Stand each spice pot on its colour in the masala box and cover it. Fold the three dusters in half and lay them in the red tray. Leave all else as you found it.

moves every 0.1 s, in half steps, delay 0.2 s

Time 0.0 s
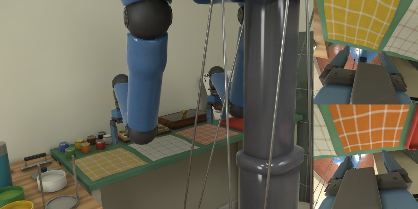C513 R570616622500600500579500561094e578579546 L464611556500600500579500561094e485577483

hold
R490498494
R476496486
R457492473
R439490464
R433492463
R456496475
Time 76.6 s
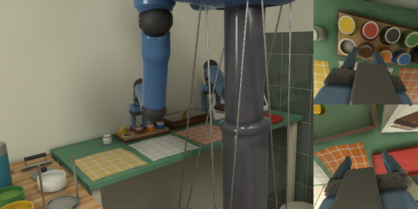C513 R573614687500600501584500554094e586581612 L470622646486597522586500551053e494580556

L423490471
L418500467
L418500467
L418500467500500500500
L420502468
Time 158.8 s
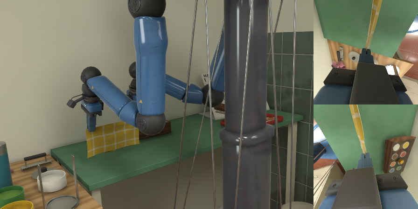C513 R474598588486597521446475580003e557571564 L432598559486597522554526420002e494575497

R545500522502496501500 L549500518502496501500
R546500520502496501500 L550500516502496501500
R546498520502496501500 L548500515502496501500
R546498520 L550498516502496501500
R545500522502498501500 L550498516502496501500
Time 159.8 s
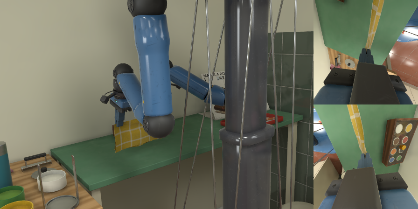C513 R499598600482596523441471576003e578575562 L459597568482596523558529424002e498574488

R509500506
L502500501
hold
hold
hold
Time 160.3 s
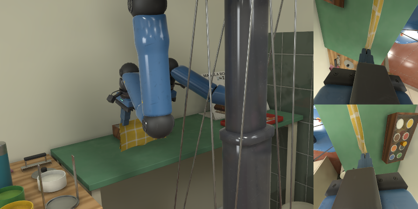C513 R502598601482596523441471575003e580575561 L462597569482596523559529425002e498574488

hold
hold
hold
hold
hold
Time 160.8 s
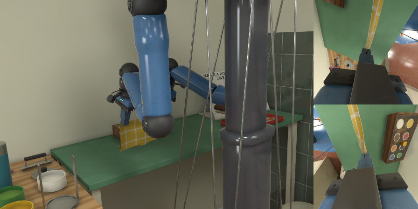C513 R502598601482596523441471575003e580575561 L462597569482596523559529425002e498574488

hold
hold
hold
hold
B501499497
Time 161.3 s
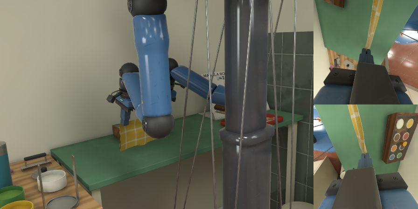C513 R502598601482596523441471575003e580575561 L462597569482596523559529425002e498574488

B503498489
B506496478
L501500503 B508494467
B511493458
B513491450
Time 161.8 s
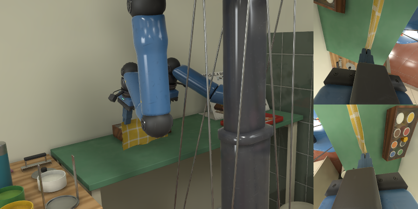C513 R508597606484596525446470579003e583575562 L466597577484596525554530421002e497574493

B515489442
B516488436
B518487431
B519486426
B519485423
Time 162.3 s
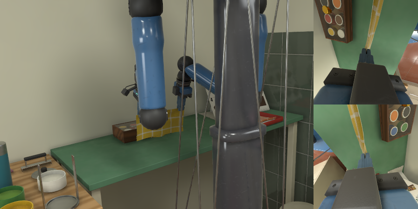C513 R531598624489596527465471589003e594575563 L483597605490596527535529411002e494574517

B519485422
B519485422
B519486423
B518486426
B517487431
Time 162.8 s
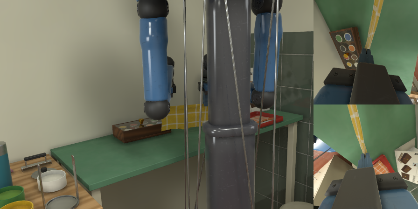C513 R566598639498596529493471595003e608575561 L515597634498596529507529405002e499574546

B516488436
B515490442
B513491450
B510493459
B508494468
